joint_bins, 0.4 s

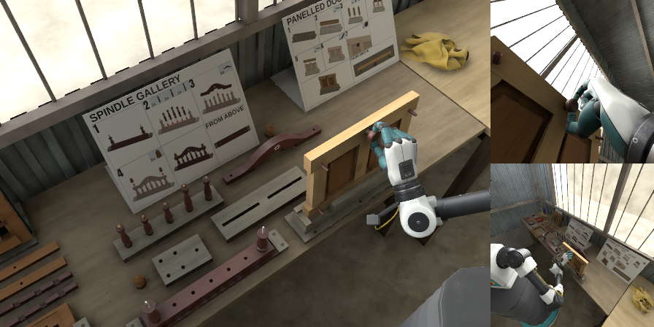R joints -38 36 106 -96 -86 120, 261 -471 268, 51 -86 -11, 8 -8 99, 11, tips 15 28 106, 18 63 107, 7 45 63, -10 43 56, -22 42 51. Torso joints 426. Base. Camera 432 213 1051, 11 -57 -82, -98 -18 0

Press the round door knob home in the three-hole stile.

124 124 131 122 126 130 0 128 128 128 128 128 128 128 128 128 128 128 128 128 128 128 128 128 128 128
